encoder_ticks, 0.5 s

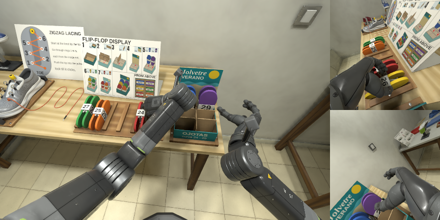R joints 5 35 -33 137 -40 -84 144, 437 -238 1070, 95 23 -23, 24 -97 0, 84, tips 15 -3 124, 24 96 126, 7 97 125, -10 40 66, -21 39 59. L joints 40 -12 -40 77 -30 -113 118, 539 37 955, 43 -5 -90, -11 -99 0, 47, tips 15 -16 125, 24 -78 125, 6 -77 125, -10 -41 66, -21 -39 60. Torso joints 374. Base. Head 0 48. Camera 71 -2 1465, 67 0 -74, 0 -100 0
2105,2441,1667,3612,1593,1095,3686,84,15,-3,124,24,96,126,7,97,125,-10,40,66,-21,39,59,2501,1916,1594,2921,1709,762,3392,47,15,-16,125,24,-78,125,6,-77,125,-10,-41,66,-21,-39,60,374,0,0,2048,2048,2594

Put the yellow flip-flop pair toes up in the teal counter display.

2107,2441,1669,3613,1597,1094,3683,84,15,-3,124,24,96,126,7,97,125,-10,40,65,-21,39,59,2507,1942,1545,2893,1766,778,3453,19,15,-27,125,24,-66,125,6,-66,125,-10,-41,65,-21,-39,60,373,0,0,2048,2048,2594
